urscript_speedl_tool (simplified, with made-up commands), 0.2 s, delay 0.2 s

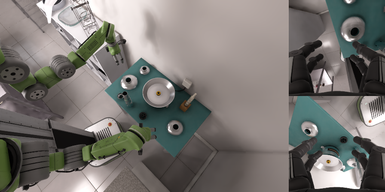R -34 798 90, 9 98 18, -100 9 3, 81, tips 18 -52 147, 18 45 147, -18 45 147, -18 -45 147. L -227 829 613, 0 100 0, 47 0 -88, 68, tips 18 43 147, 18 -42 147, -18 -42 147, -18 42 147. Base. Camera 1065, -4 93 36, 100 4 0

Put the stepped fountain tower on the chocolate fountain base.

right: speedl(in_tool([-0.220, -0.038, 0.002, -0.21, 0.12, -1.68]), a=5)
right: rq_move(137)
right: set_thumb([0.000, 0.029, 0.000])
right: set_index([0.000, -0.010, 0.000])
right: set_middle([0.000, -0.010, 0.000])
right: set_ring([0.000, 0.010, 0.000])
left: speedl(in_tool([0.000, 0.000, 0.000, 0.00, 0.00, 0.00]), a=5)
left: rq_move(116)
left: set_thumb([0.000, 0.000, 0.000])
left: set_index([0.000, 0.000, 0.000])
left: set_middle([0.000, 0.000, 0.000])
left: set_ring([0.000, 0.000, 0.000])
set_base([0.000, 0.000, 0.00])
